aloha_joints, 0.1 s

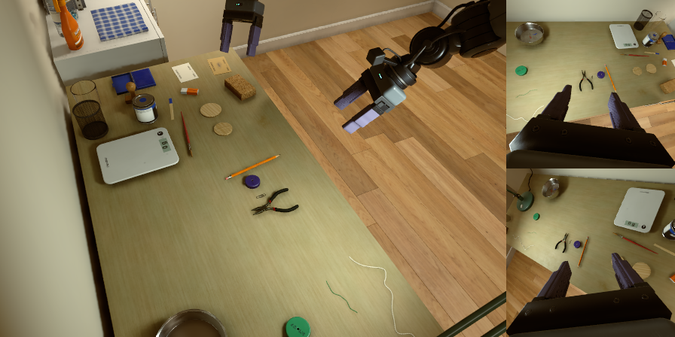R joints 8 17 -37 100 -35 -51 -132, 444 12 1048, 40 46 -80, 55 -81 -19, 76. L joints -42 74 -18 120 8 -19 -123, 329 356 1052, 63 -22 -74, -32 -95 0, 68. Torso joints 786. Base. Camera 775 867 1611, -26 -60 -75, -91 40 0
[-0.741, 1.299, -0.307, 2.087, 0.136, -0.335, -2.155, 0.73, 0.131, 0.292, -0.646, 1.741, -0.616, -0.884, -2.297, 0.80, 0.786, 0.000, 0.000, 0.000]

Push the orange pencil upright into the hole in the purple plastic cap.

[-0.714, 1.359, -0.285, 2.091, 0.115, -0.201, -2.173, 0.66, 0.205, 0.222, -0.838, 1.716, -0.303, -1.049, -2.334, 0.53, 0.786, 0.000, 0.000, 0.000]
